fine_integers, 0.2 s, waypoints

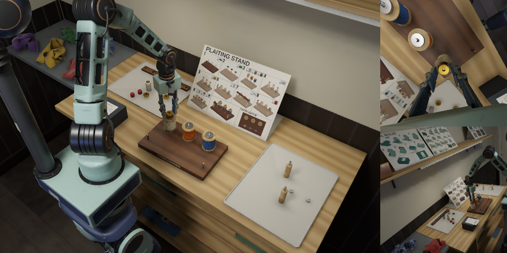R 444 62 131, 0 0 -100, -92 40 0, 38. Base. Camera -352 -660 1103, 56 43 -71, 60 -80 -1
44354,6211,13107,17197,-26221,11,3788,0,0,0

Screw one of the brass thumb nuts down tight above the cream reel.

44334,6209,13011,27275,-15497,-51,3792,-5,-36,0
